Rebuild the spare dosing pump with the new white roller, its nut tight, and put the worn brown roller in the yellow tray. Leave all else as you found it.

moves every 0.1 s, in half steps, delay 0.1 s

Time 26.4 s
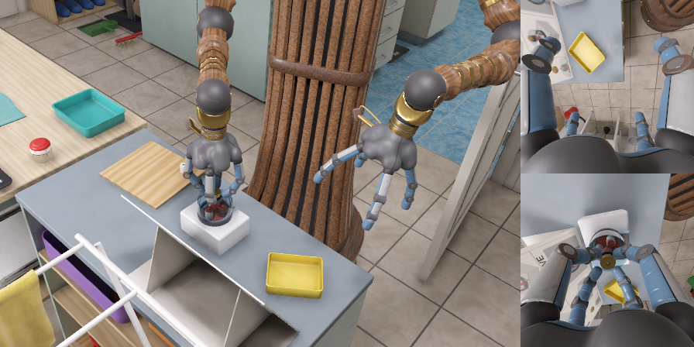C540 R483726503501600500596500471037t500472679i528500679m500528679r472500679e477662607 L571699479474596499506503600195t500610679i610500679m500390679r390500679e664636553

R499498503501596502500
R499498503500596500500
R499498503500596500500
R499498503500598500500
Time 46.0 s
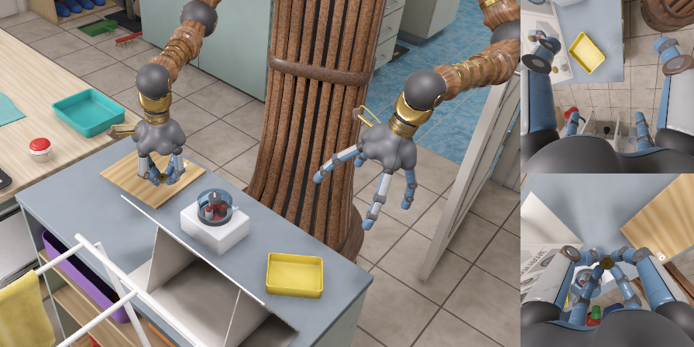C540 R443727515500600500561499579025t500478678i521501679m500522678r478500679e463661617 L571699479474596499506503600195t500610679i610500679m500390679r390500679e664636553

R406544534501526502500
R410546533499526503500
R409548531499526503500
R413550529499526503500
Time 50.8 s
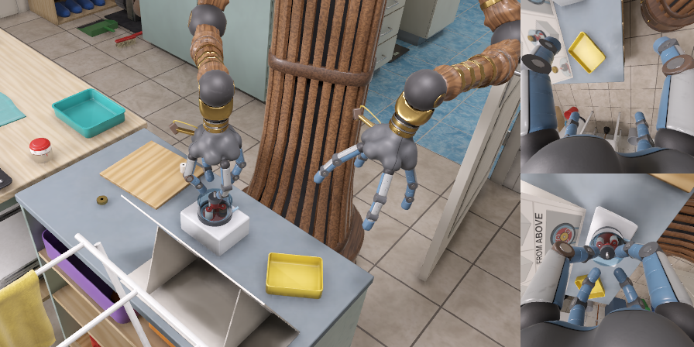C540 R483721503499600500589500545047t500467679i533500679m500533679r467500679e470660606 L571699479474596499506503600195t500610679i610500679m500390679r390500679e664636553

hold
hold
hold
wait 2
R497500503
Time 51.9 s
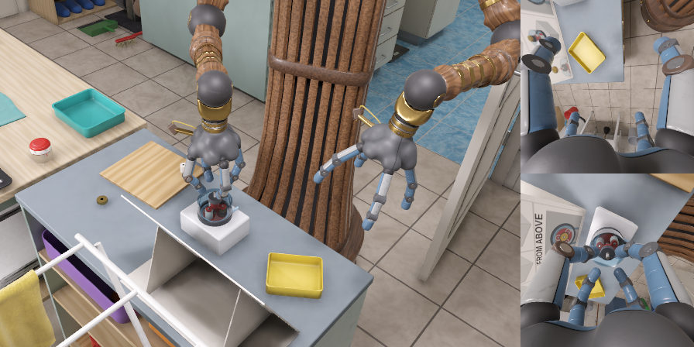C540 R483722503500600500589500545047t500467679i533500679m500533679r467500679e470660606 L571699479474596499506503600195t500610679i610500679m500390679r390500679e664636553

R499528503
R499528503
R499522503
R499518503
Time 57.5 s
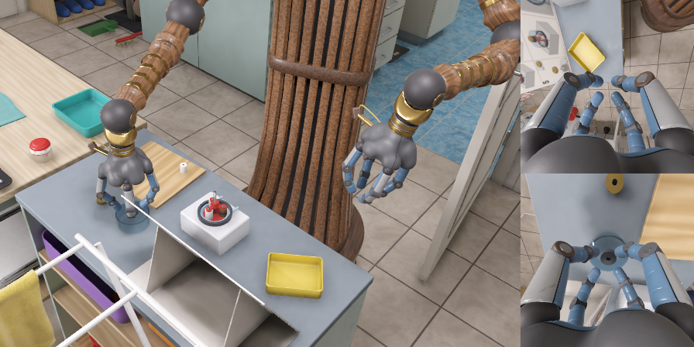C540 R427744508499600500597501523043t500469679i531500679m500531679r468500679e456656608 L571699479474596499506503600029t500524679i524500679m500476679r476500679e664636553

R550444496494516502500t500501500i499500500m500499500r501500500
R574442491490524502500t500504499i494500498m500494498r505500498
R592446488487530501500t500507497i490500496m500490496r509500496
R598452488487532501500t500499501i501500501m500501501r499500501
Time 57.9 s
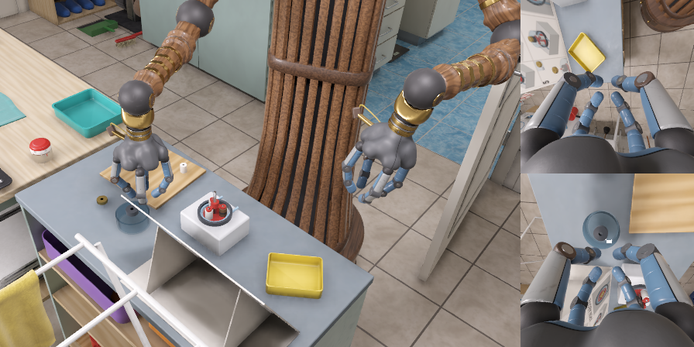C540 R441732506498600493600503506031t500474677i524500676m500524676r474500676e465661614 L571699479474596499506503600029t500524679i524500679m500476679r476500679e664636553

R600458487491534499500i506500503m500506503r496500503
R602462487496534495500t500495503i508500504
R601466485503532492500
R599470484512532491500
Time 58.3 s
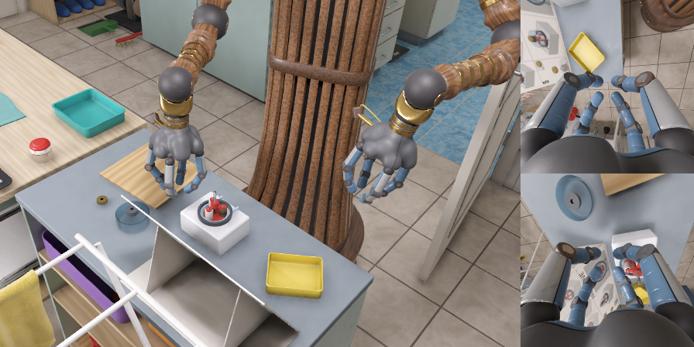C540 R464723503498599490598500480039t500470679i529500679m500529679r471500679e472663614 L571699479474596499506503600029t500524679i524500679m500476679r476500679e664636553

R591478486514530492500
R581486488513528495500
R559498492509520496500
R535506497506512498500
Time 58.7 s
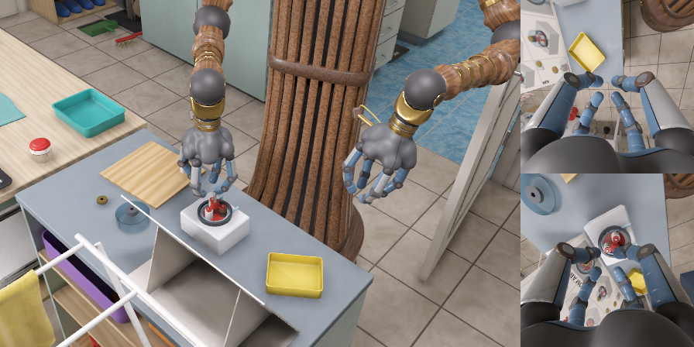C540 R481720501499600500592501460040t500470679i529500679m500530679r471500679e474660605 L571699479474596499506503600029t500524679i524500679m500476679r476500679e664636553

R515506501
hold
hold
hold
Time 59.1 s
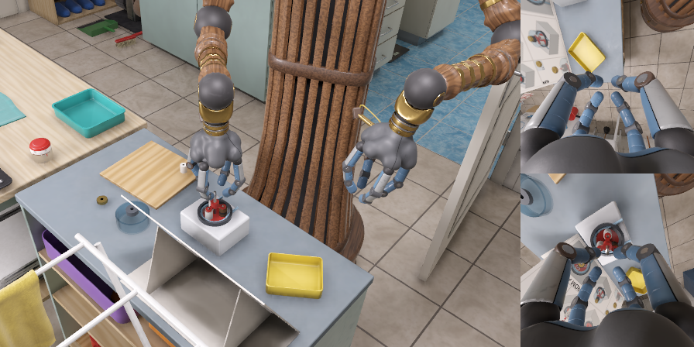C540 R483721501500600501591500458040t500470679i529500679m500530679r471500679e474660604 L571699479474596499506503600029t500524679i524500679m500476679r476500679e664636553

hold
R499512503
R499526503500502500500
R499536503500504500500
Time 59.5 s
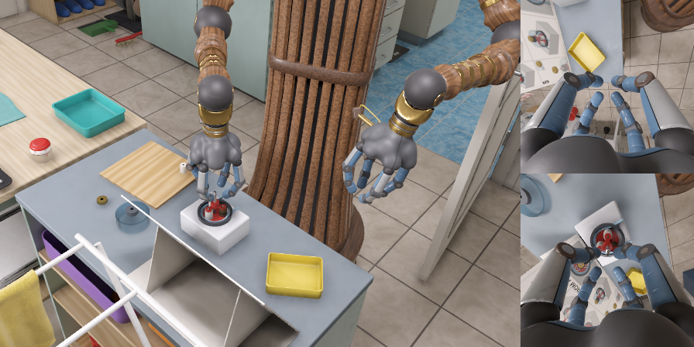C540 R484724500500600501591500458040t500470679i529500679m500530679r471500679e474660604 L571699479474596499506503600029t500524679i524500679m500476679r476500679e664636553

R499542503
R499538503
R499530503
R497524503
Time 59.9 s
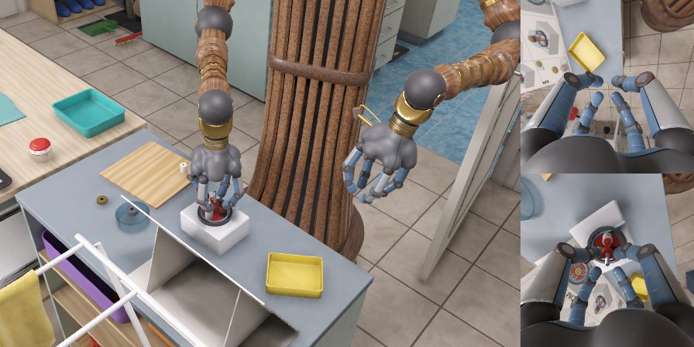C540 R484733500500600501590501457040t500470679i529500679m500530679r471500679e475660604 L571699479474596499506503600029t500524679i524500679m500476679r476500679e664636553

R500518504
R500510504
hold
hold
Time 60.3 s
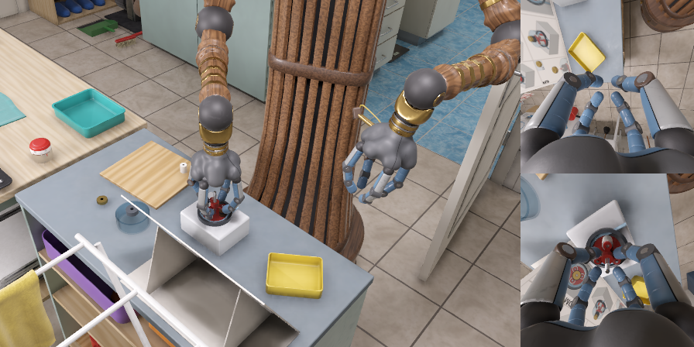C540 R484736501500600501590500457040t500470679i529500679m500530679r471500679e475660604 L571699479474596499506503600029t500524679i524500679m500476679r476500679e664636553

Rt500503500i497500500m500497500r503500500
Rt500505500i495500500m500494500r505500500
Rt500505500i495500500
Rt500505500i494500500m500494500r505500500
Rt500505500i497500500m500494500r505500500
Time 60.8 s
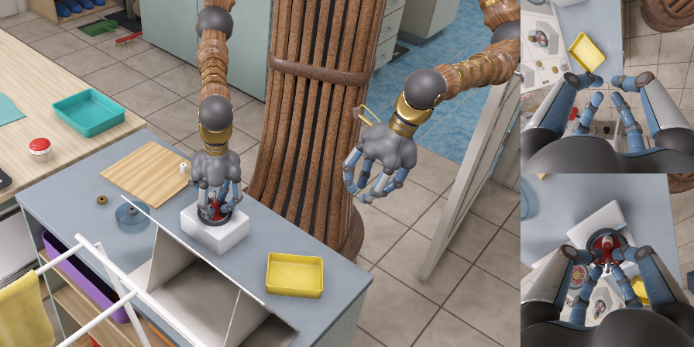C540 R484736501500600501590500457029t500475679i525500680m500524679r475500679e475660605 L571699479474596499506503600029t500524679i524500679m500476679r476500679e664636553

Rt500500499i499500499m500494499r505500500
Rm500494499r505500500
Rt500499499m500498499r505500500
Rr506500500
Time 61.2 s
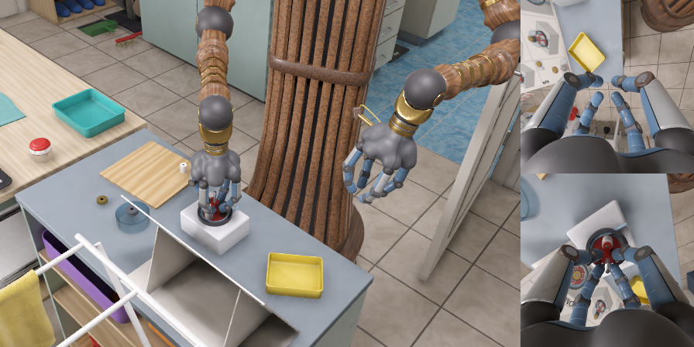C540 R484736500500600501590500457025t500475679i525500679m500519679r481500679e475660604 L571699479474596499506503600029t500524679i524500679m500476679r476500679e664636553

R499498503r506500500
Rr507500499
Rr507500499
Rr506500499
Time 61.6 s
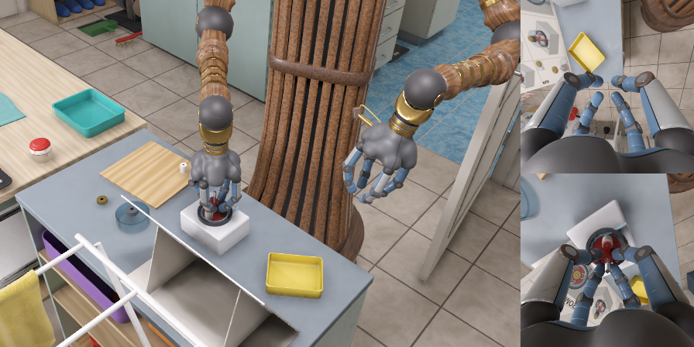C540 R484735500500600501590500457025t500474679i525500679m500519679r488500679e475660605 L571699479474596499506503600029t500524679i524500679m500476679r476500679e664636553

Rr506500500
Rt500502499i497500499m500498499r502500499
Rt500505498i493500497m500494497r506500496
Rt500508497i488500495m500490495r510499493
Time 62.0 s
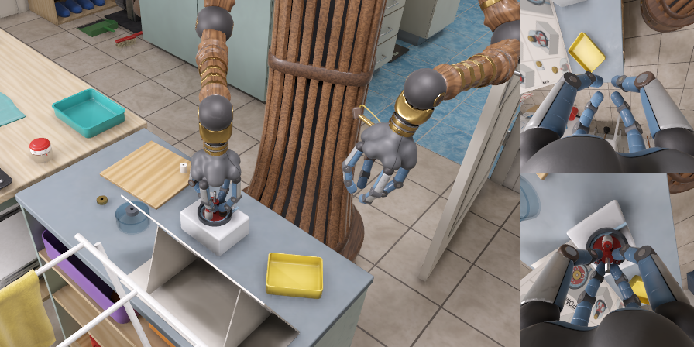C540 R484736500500600501590500457022t500476678i525500679m500517678r490501679e475660604 L571699479474596499506503600029t500524679i524500679m500476679r476500679e664636553

Rt500508497i487500494m500490495r512499493
Rt500506497i487499494r511499493
Ri488498494r510499494
hold
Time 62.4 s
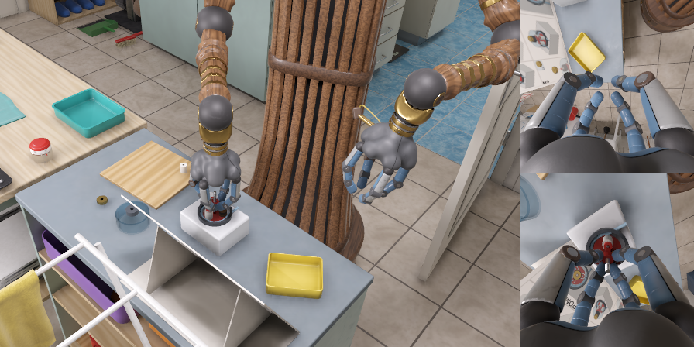C540 R483736500500600501590500457016t500477678i524501679m500513676r491501678e475660604 L571699479474596499506503600029t500524679i524500679m500476679r476500679e664636553

Rr510500494
hold
R499496503 L497498503
R499484503 L484500508497504499500
R499470503 L466502513497510497500
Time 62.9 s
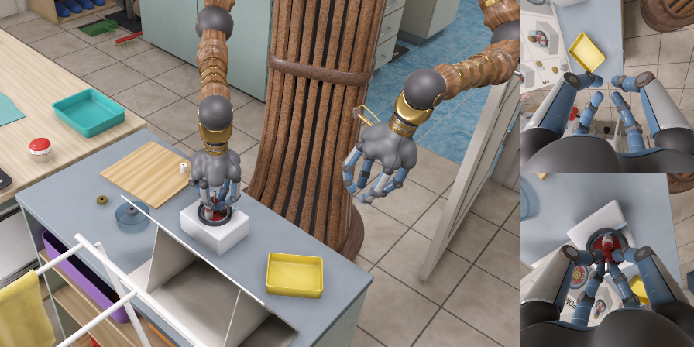C540 R484735500500600501590500457016t500477678i524501679m500513676r491500678e475660604 L570699479474596499506503600029t500524679i524500679m500476679r476500679e664636553

R499456503 L445504519496516495500
R499444503 L431504522495522493500
R497442503 L416506526495526491500e450488448
R493448505 L406508530492528490500e439484442
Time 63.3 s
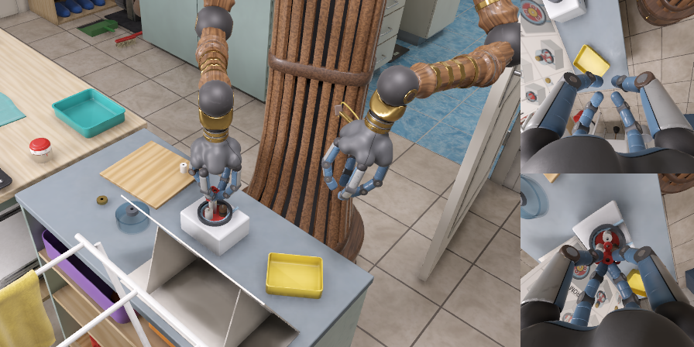C540 R484725500500600500590500457016t500477678i524501679m500513676r491500678e475660605 L558701483478597499520505598029t500524679i524500679m500476679r476500679e658636548

R480464516i488497494r509501494 L405510530492530490500e432486445
R467480530 L405512530495530491500e425486450
R450502547 L403512533495530493500e417486452
R432518558 L403512533495530491500e414484454
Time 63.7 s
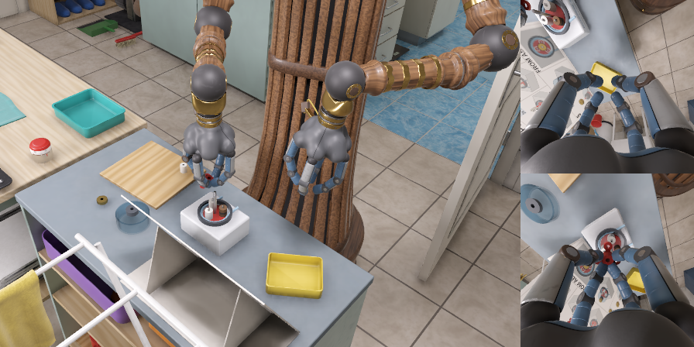C540 R476719506500600500590500457016t500477678i524501679m500513676r490501678e475662610 L534704489486599500545507589029t500524679i524500679m500476679r476500679e639632533

R426530565 L405516532495530491500e407484459
R424538565 L405518530497530493500e403482465
R424544565 L406518530497530493500e401482472
R426548565 L408522529497530493500e397482477
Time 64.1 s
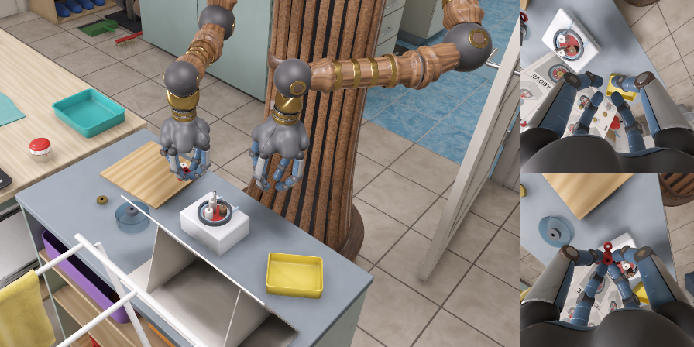C540 R459727520501600500590499457016t500477678i524501678m500513676r490501678e478666622 L513708495493600500565505576029t500524679i524500679m500476679r476500679e618628525

R429550561 L411526530497530493500e394482485
R431554561i488496494r509502495 L415530529498528494500e395484493
R432558558 L428534524499522496500e406488502
R436560557 L445536519499518496500
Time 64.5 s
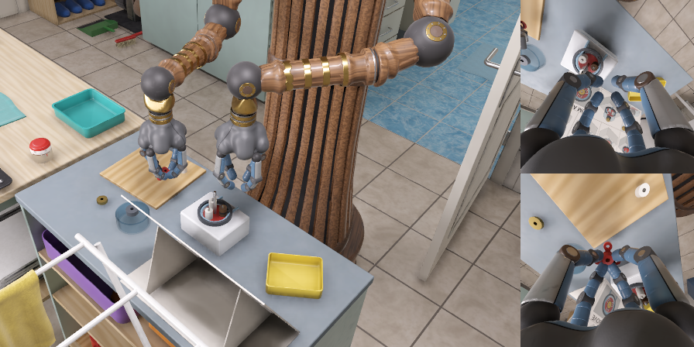C540 R443739533501600501590499457016t500477678i524501678m500513676r490501678e481668630 L494716501499600500579501561029t500524679i524500679m500476679r476500679e595625523

R445562551 L468532512499512498500
R454562543 L485524506498506501500
R473552525 L498512501
R489542511
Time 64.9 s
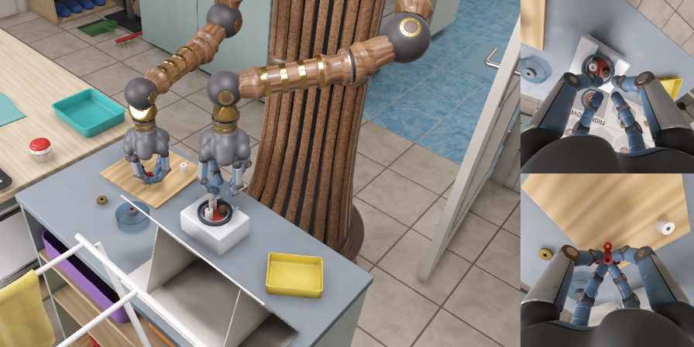C540 R433753541501600501590499457016t500477678i524501678m500513676r490501678e482668632 L489721502500600500583500556029t500524679i524500679m500476679r476500679e588625524

R497530503
R501520502t500504498i490497496m500496498r506501497
R503510501498504501500t500501499i497499499m500499499r502500499
R503500501498506501500t500499500i501500500m500501500r499500500
